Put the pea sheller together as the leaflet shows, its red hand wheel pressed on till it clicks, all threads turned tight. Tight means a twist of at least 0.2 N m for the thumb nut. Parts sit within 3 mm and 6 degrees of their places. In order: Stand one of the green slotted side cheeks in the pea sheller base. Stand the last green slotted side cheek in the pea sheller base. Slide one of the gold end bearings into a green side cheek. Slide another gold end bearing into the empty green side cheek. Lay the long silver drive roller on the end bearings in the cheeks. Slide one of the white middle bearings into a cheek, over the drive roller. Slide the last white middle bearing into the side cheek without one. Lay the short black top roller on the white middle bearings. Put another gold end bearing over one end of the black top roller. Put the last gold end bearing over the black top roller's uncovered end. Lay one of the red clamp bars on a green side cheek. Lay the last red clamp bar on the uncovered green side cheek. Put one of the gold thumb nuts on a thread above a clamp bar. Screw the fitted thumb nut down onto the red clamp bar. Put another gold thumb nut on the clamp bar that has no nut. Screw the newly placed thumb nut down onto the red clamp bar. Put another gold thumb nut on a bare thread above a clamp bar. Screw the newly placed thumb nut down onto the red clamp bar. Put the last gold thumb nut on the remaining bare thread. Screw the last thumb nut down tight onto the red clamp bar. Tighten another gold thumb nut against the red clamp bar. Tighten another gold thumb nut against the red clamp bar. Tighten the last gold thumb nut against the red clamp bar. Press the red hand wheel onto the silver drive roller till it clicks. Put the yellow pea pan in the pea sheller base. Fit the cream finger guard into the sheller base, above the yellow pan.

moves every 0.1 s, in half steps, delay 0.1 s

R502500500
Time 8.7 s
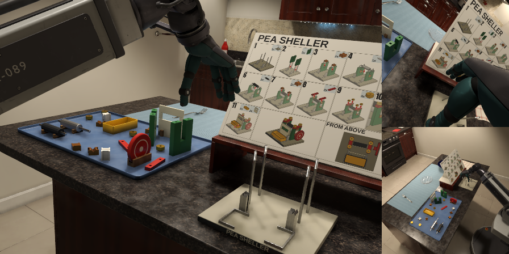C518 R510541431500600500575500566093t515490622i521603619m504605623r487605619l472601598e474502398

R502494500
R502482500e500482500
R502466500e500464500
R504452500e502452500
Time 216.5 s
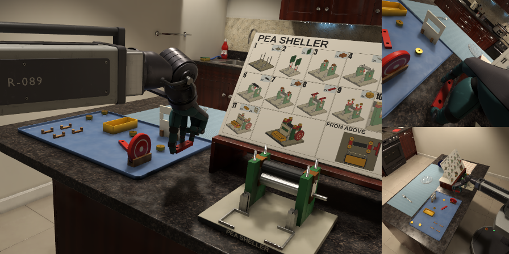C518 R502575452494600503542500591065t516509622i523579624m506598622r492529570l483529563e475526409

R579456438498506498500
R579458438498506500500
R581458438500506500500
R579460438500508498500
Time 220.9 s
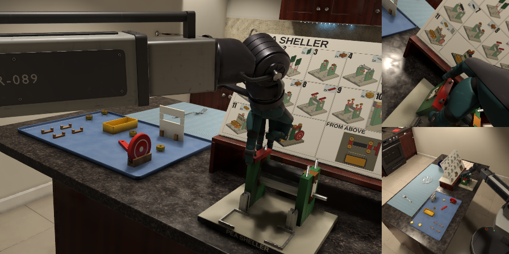C518 R540566420497600502551500586083t515499622i523590623m506606622r492530572l482530564e507518385

Ri500505499r500501503l500502504
R500490502i500503499r500501503l500502504
R500470502500498500500m500499500r500501503l500501502
R487458515500490502500m500498500l500501502
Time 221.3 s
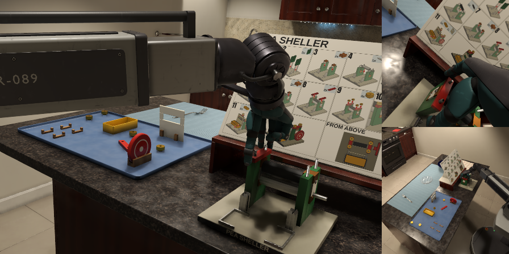C518 R540565420497600502551500586093t515494622i524599621m506605623r492531576l482531568e507517385

R461462539500476502500i500501500m500497500
R439472563500466502500m500497500
R424480576502466502500
R418486581502468502500
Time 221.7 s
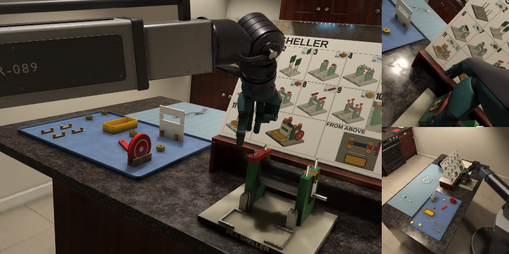C518 R532557427496600501537500593092t515494622i524600620m506603623r491532578l482532570e504511390

R416490583502470502500
R416496585500470502500
R416500583500470502500
R416502583502472502500
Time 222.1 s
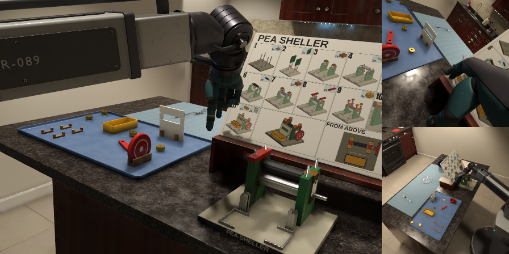C518 R515555444496600501516500599092t515494622i524600620m506602623r491532578l482532570e495509403

R416504583502472504500
R416508583500472504500
R418514581500472502500
R416518583502472502500
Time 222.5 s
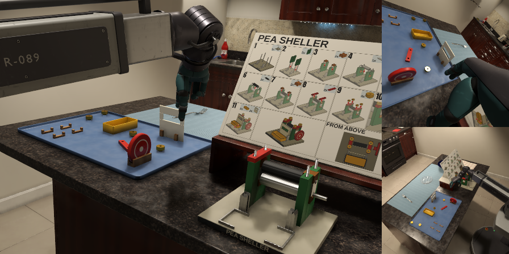C518 R497556461495600499496500600092t515494622i524600620m506602623r491532578l482532570e486510418

R418522581502474502500
R420528578502474502500
R422536576502472502500
R424544576500472502500
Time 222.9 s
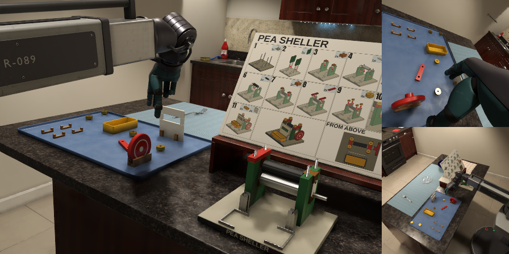C518 R479560477495600499476500597092t515494622i524600620m506602623r491532578l482532570e476513434

R425556572500472502500
R435570563502472502500
R448584550502474502500
R463586537500480502500
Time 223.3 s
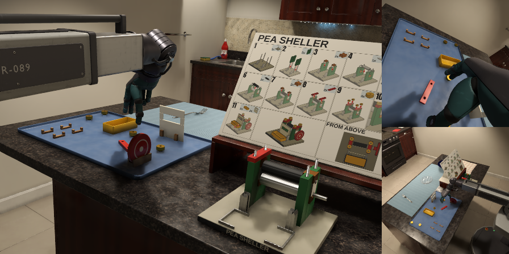C518 R464571492494600497457500590092t515494622i524600620m506602623r491532578l482532570e468523449

R481572519500486502500
R492548507502492502500
R500522502
R502506500
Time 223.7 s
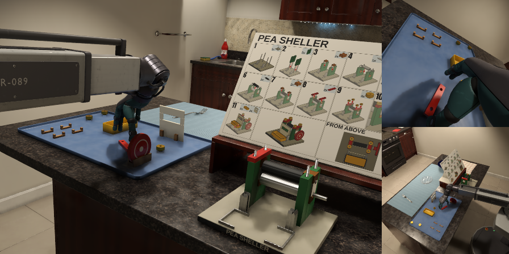C518 R458586497494600497447499585092t515494622i524600620m506602623r491532578l482532570e466535456

R502500500500500500500
hold
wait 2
R504498498
hold
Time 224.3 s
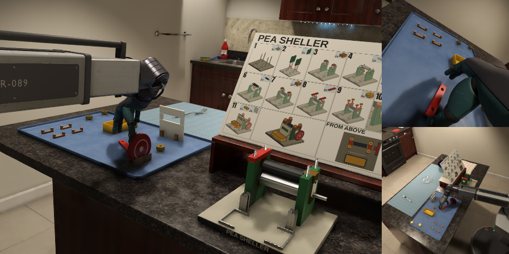C518 R458587497494600497447499585092t515494622i524600620m506602623r491532578l482532570e466536456

R504498498
hold
hold
R504516500
R504532500500498500500
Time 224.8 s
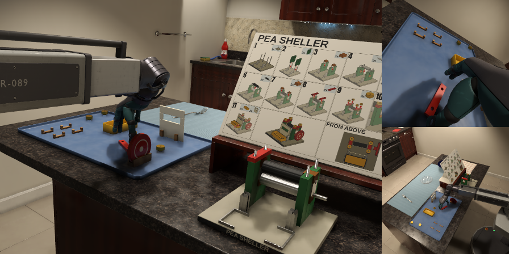C518 R458587497494600497447499585092t515494622i524600620m506602623r491532578l482532570e466536456

R504538500
R502532498
R502518498
hold
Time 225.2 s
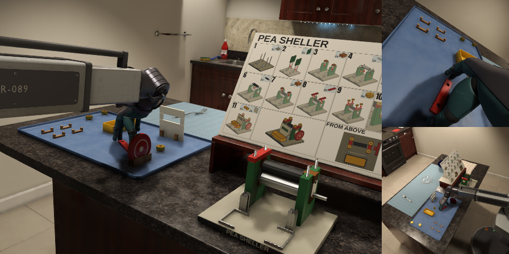C518 R458594497494600497446499584092t515494622i524600620m506602623r491532578l482532570e466541456

Rt500499500
hold
Rt500502500i500498501m500499500
Rt500505500i500495501m500495500
Rt500509500i500492502m500492500
R502504500t500511500i500491502m500489500
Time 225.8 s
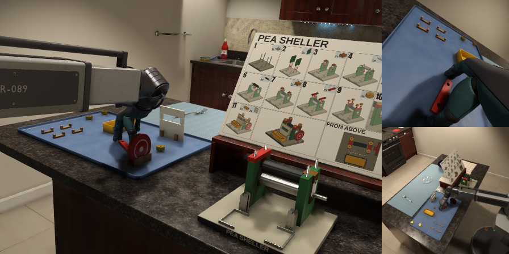C518 R458594497494600497446500584089t515495622i524597621m506600623r491532578l482532570e466541456

Rt500507500m500499500
Rt500509501i500492501m500496500r500499498l501500499
Rt500517500i499490501m500492500r500499496l501499496
Rt501524500i499488501m500489500l502499496
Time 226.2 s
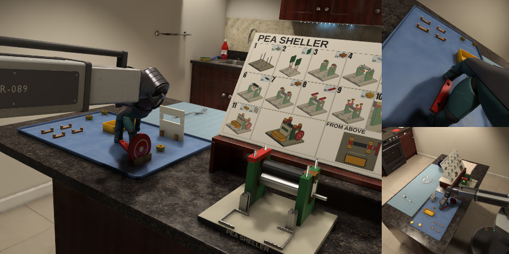C518 R459594497494600497446500584078t515499622i524587623m506595623r491531578l482532569e466541456

Rm500490500r500499496l502499496
R502506502t501522499i500490499m500489500r500499496l502500496
Ri500494499r500499496l501499496
Rt501526497i500491498m500483498r500499496l501499496
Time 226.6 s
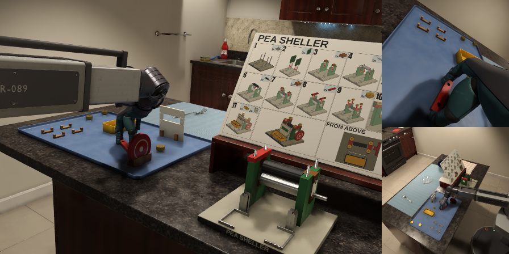C518 R459593497495600496446500584066t515503622i523575623m506593623r492530573l484531563e466541456

Rt501520498i500498499m500487499r500499496l500499496
Rt500517499i500502500m500488500r500499496l501499502
Rt500512499i500505501m500491500l501500503
Rr500500498l501500503
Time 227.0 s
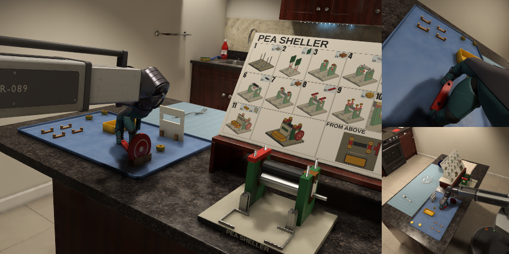C518 R459593497495600496446501584064t515504623i524573623m506594623r492529569l484530561e466541457

Ri500501500l501500503
Ri500498500m501490500
hold
Rt499512499
hold
hold
Rt499513499i500500499
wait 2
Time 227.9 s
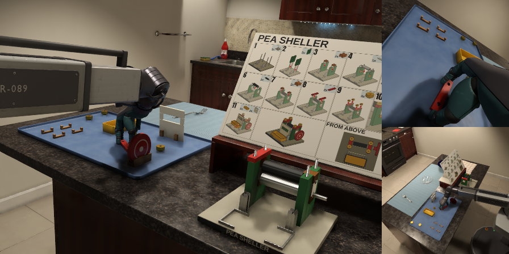C518 R459593497495600496446501584065t515504623i524574623m506594623r492529570l484529562e466541457

Ri500501500
R500502502
R502486502i500499501
R506462500502504502500
R517430487500510502500t499511499
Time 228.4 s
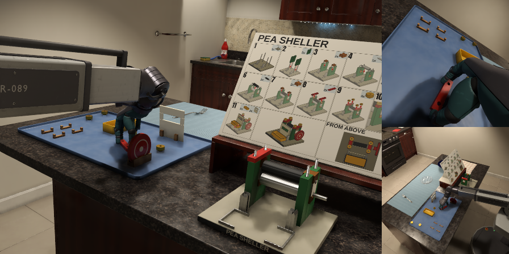C518 R459593497495600496446500584065t515505623i524575623m506595623r492529570l484529562e466540456

R530412474500516502500t499510499i499500499
R547408460500520500500
R558420449500522500500i500502500
R570430440500522500500
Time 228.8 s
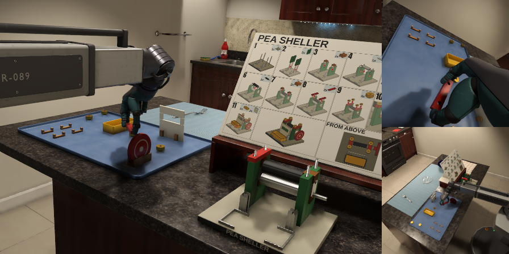C518 R464576492494600497455500589064t515506623i523574623m506596623r492529570l484529562e469527450

R573440436500522500500
R577448434498522500500
R579456432498522500500l499500502
R581460430498520500500
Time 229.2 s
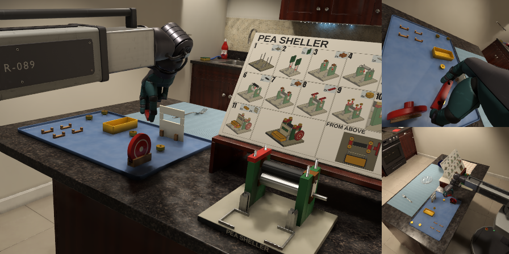C518 R479563480493600498470500595065t515506622i524576623m506596623r492529570l484529562e477516436

R583464427498520498500
R585468429500522498500
R585472427500522500500
R585474427498522500500
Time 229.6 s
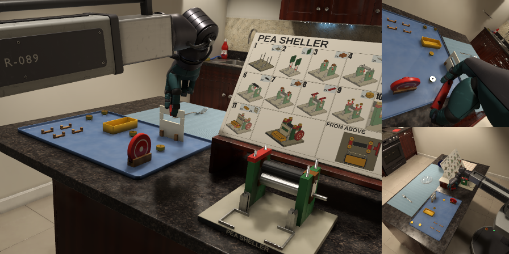C518 R495555465494600499485500599065t515506622i524576623m506596623r492529569l482529563e487510423

R584478425498522498500
R586482425498522498500
R586484425498522498500
R585486427498520500500
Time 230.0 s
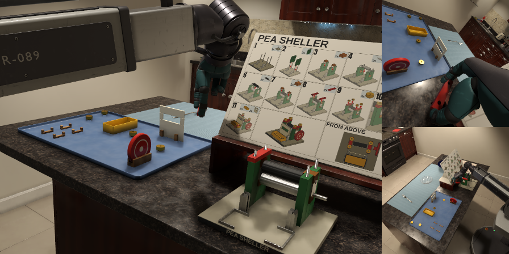C518 R513550449494600500501500600065t515506622i524576623m506596623r492529569l482529563e498505409

R586488425498522500500
R584492425498522498500
R585496427498522498500
R585500427500522498500
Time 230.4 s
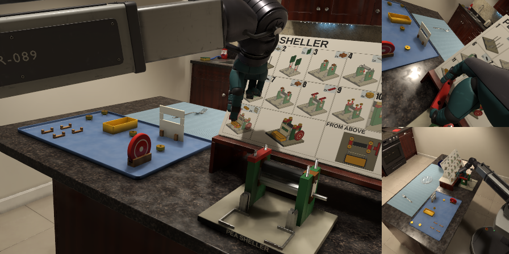C518 R530548434494600500517501599065t515506622i524576623m506596623r492529569l482529563e510503396

R586502425500524500500
R584508425498526500500
R585514427498526498500
R579526430498526498500
